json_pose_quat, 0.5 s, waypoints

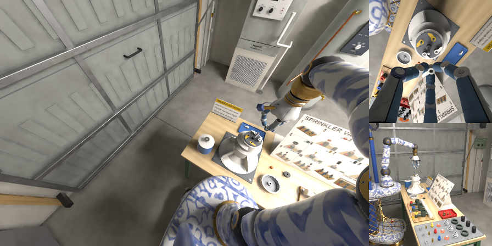R 432 48 1048, 1 0 -100, 100 2 1, 10, tips 0 -12 147, 12 7 146, -12 7 146. Base. Camera 0 190 1483, 48 31 -82, 54 -84 0
{"arm": {"position": [0.432, 0.048, 1.048], "rotation": [0.005, 0.699, 0.715, 0.002], "gripper": 0.010, "thumb": [0.000, -0.012, 0.147], "index": [0.012, 0.007, 0.146], "middle": [-0.012, 0.007, 0.146]}, "base": [0.000, 0.000, 0.000]}

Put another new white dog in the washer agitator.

{"arm": {"position": [0.395, 0.059, 1.027], "rotation": [0.000, 0.670, 0.742, -0.001], "gripper": 0.000, "thumb": [0.000, -0.008, 0.144], "index": [0.007, 0.003, 0.143], "middle": [-0.005, 0.003, 0.143]}}
